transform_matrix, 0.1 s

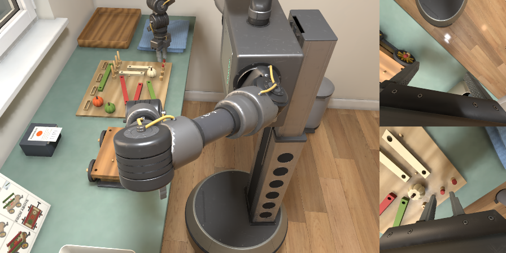R 388 -522 846, 0 0 -100, -57 -82 0, 32. L 364 298 941, 0 0 -100, -41 91 0, 110. Base. Camera 262 859 1761, -1 -69 -72, -100 2 0
right matrix: 0.823 -0.568 0.001 0.388 -0.568 -0.823 0.004 -0.522 -0.001 -0.004 -1.000 0.846; gripper: 0.032
left matrix: -0.914 -0.406 0.003 0.364 -0.406 0.914 -0.004 0.298 -0.001 -0.004 -1.000 0.941; gripper: 0.110
base: 0.000 0.000 0.000

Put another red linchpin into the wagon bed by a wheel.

right matrix: 0.822 -0.569 0.001 0.389 -0.569 -0.822 0.004 -0.521 -0.001 -0.004 -1.000 0.825
left matrix: -0.914 -0.406 0.002 0.364 -0.406 0.914 -0.003 0.298 -0.001 -0.004 -1.000 0.940
